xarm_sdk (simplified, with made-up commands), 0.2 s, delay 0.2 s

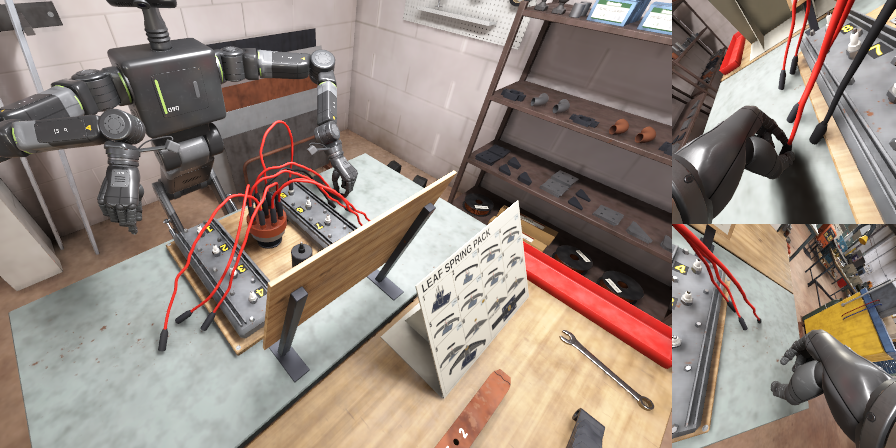R 467 -308 213, -9 -15 -99, 87 -50 0, 17, tips 15 24 125, 15 70 126, 6 43 74, -10 40 66, -22 39 60. L 531 320 36, 2 -12 -99, -98 -19 0, 2, tips 16 -34 123, 17 -59 124, 7 -44 68, -10 -40 60, -21 -40 55. Base. Camera 1198 -338 764, -53 50 -68, 66 75 5
right.set_servo_cartesian([467.2, -308.1, 212.5, -179.8, 9.9, 60.0])
right.set_gripper_position(154)
right.move_thumb(15.0, 24.1, 124.6)
right.move_index(15.5, 69.9, 125.8)
right.move_middle(6.3, 43.1, 74.1)
right.move_ring(-10.0, 40.0, 65.9)
right.move_little(-21.5, 38.7, 59.8)
left.set_servo_cartesian([530.9, 319.6, 35.9, -180.0, -7.3, -79.0])
left.set_gripper_position(21)
left.move_thumb(15.6, -33.8, 122.7)
left.move_index(16.5, -58.5, 123.6)
left.move_middle(6.5, -43.8, 67.8)
left.move_ring(-9.7, -40.2, 60.4)
left.move_little(-21.0, -39.9, 54.9)
base.move(0.0, 0.0, 0.0)

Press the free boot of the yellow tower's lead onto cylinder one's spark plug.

right.set_servo_cartesian([467.3, -308.2, 212.7, -179.8, 9.9, 60.0])
right.set_gripper_position(155)
right.move_thumb(15.1, 24.1, 124.6)
right.move_index(15.3, 69.9, 125.6)
right.move_middle(6.2, 43.3, 74.3)
right.move_ring(-10.0, 40.0, 65.5)
right.move_little(-21.2, 38.8, 59.0)
left.set_servo_cartesian([529.9, 324.2, 45.8, -179.9, -7.3, -79.0])
left.set_gripper_position(0)
left.move_thumb(19.7, -64.4, 107.8)
left.move_index(22.1, -28.5, 107.6)
left.move_middle(6.5, -43.8, 64.8)
left.move_ring(-9.6, -41.2, 57.0)
left.move_little(-21.2, -41.1, 51.8)
base.move(-0.1, -0.1, 0.0)
